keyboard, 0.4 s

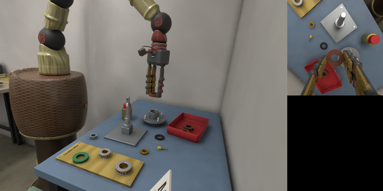R 60 180 691, -1 100 0, -56 -1 83, 49. Base. Camera 378, 2 28 96, 100 -6 0

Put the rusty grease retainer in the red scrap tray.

> d81 f37 w33 q9 x9
